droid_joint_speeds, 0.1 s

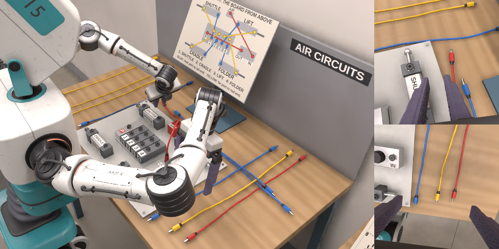R joints 120 61 -111 104 112 -101 39, 383 -326 179, -20 -1 -98, 6 -100 0, 128. L joints 106 2 -126 68 93 -87 -34, 573 155 81, 18 53 -83, 98 -13 13, 27. Torso joints 384. Base. Camera -70 -924 1000, 45 62 -64, 81 -59 0

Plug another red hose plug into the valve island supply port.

[0.00, 0.01, 0.00, 0.00, 0.00, 0.00, -0.01, 0.00, -0.33, -0.11, -0.07, -0.70, -0.47, -0.17, -0.93, 0.52, -0.001, 0.000, 0.000, 0.00]
